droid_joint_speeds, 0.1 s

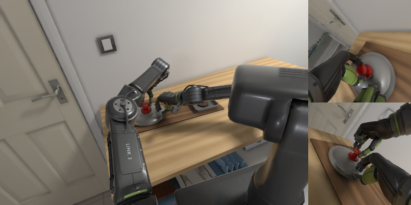R joints 101 25 -97 97 49 -41 60, 584 44 38, 36 24 -90, 73 53 43, 11, tips 15 35 124, 24 60 125, 6 60 125, -10 41 66, -22 39 59. L joints 112 3 -107 49 -99 103 -79, 621 116 76, -1 0 -100, -44 -90 0, 33, tips 15 -22 124, 24 -69 126, 6 -70 125, -10 -40 64, -21 -39 58. Torso joints 223. Base. Camera -75 172 531, 83 -12 -55, -23 -96 -14

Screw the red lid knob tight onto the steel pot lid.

[0.00, 0.00, 0.00, 0.00, 0.00, 0.00, 0.00, 0.72, 0.000, 0.000, 0.000, 0.000, 0.000, 0.000, 0.000, 0.000, 0.000, 0.000, 0.000, 0.000, 0.000, 0.000, 0.000, 0.12, 0.80, 0.16, 1.27, -0.24, -0.99, -1.05, 0.82, 0.002, 0.022, 0.010, -0.002, -0.007, 0.010, 0.000, 0.000, 0.000, 0.000, 0.000, -0.025, 0.000, 0.000, 0.000, 0.000, 0.000, 0.000, 0.00]
